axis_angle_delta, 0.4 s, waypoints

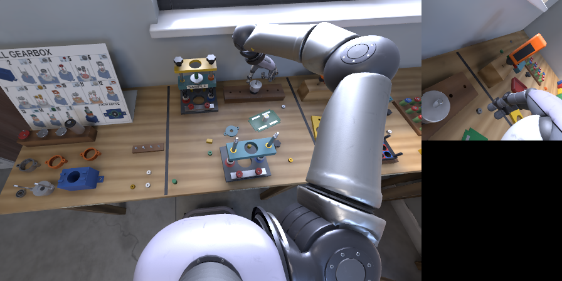R 588 -242 160, 0 2 -100, 7 -100 -2, 72, tips 12 -3 104, 20 82 105, 5 82 106, -8 34 55. Base. Head -6 63. Camera 114 -8 615, 45 -4 -89, -10 -99 0

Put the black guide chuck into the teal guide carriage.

position: 5.8 -1.8 -1.7; rotation: -0.03 -0.01 1.00 36.1; gripper: 7.3; index: 0.0 0.0 0.0; middle: 0.0 0.1 0.0; ring: 0.0 0.0 0.0
base: 0.0 0.0 0.0
head: 0.1 -0.2
